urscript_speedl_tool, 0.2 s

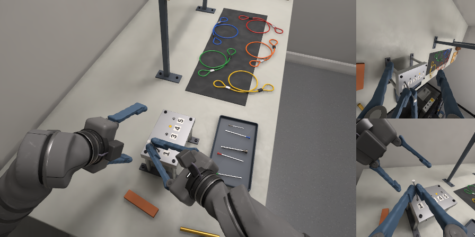R -58 492 279, -64 31 70, 63 -31 71, 2. L -116 492 317, 31 71 64, 30 -71 64, 124. Camera 650, 0 80 59, 100 0 0

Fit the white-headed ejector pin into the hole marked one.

speedl(in_tool([-0.012, -0.002, -0.001, 0.00, 0.00, 0.00]), a=5) # right
rq_move(255) # right
speedl(in_tool([0.000, 0.000, 0.000, 0.00, 0.00, 0.00]), a=5) # left
rq_move(0) # left
